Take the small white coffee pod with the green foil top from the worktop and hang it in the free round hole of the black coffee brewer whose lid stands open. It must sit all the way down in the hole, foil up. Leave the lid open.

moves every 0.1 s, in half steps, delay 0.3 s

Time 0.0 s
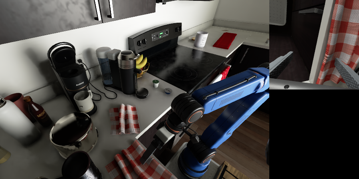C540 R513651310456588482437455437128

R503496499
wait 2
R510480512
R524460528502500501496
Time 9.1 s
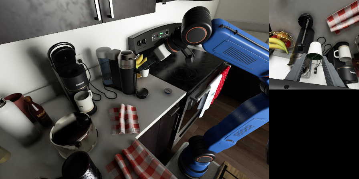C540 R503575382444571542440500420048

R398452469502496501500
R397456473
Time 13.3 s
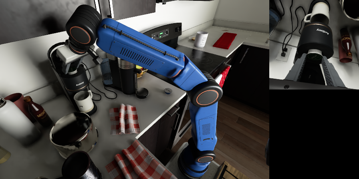C540 R421574376441571539445500417048

R503496499500500500520
hold
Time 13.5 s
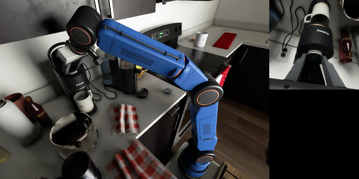C540 R421574376441571539445500417048

hold
hold
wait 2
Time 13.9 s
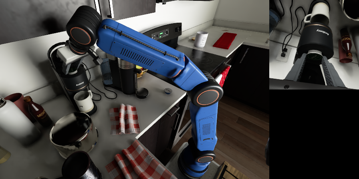C540 R421574376441571539445500417067

R508488495500500500507
R523472485
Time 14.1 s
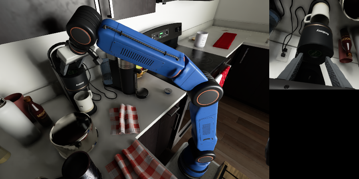C540 R421574376441571539445500417068

R542454473500500500527
R561444461
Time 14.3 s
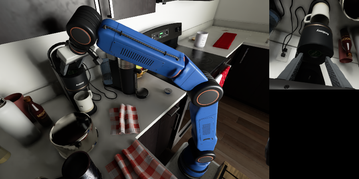C540 R421574376441571539445500417075

R570440454500500500508
R575440453
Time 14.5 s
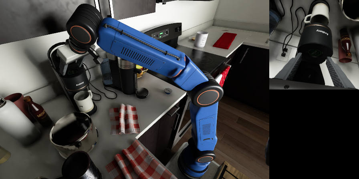C540 R424571374441571539445500417089

R568450455
R556458463
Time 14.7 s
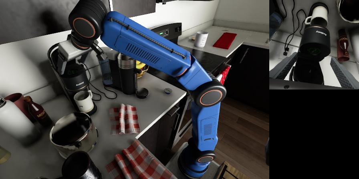C540 R430565370441571539445500417109

R539470474
hold
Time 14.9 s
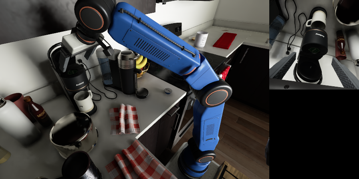C540 R438560365441571539445500417110

hold
hold
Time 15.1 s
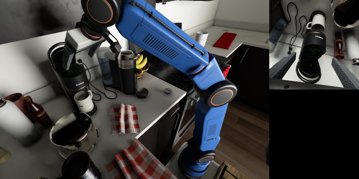C540 R443556362441571539445500417110

R503496499
hold
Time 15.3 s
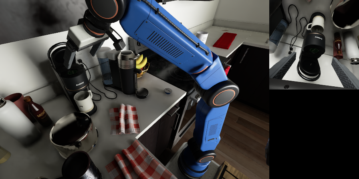C540 R444555361441571539445500417110

hold
hold
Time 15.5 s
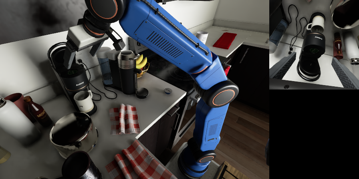C540 R444555361441571539445500417110

hold
hold
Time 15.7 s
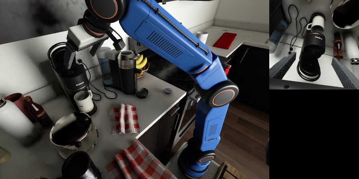C540 R444555361441571539445500417110

hold
hold
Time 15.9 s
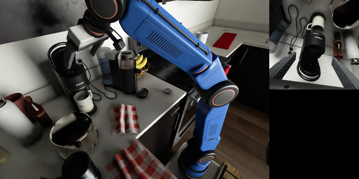C540 R444555361441571539445500417110

hold
hold
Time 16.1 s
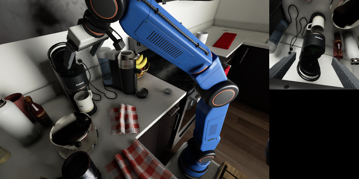C540 R444555361441571539445500417110

done
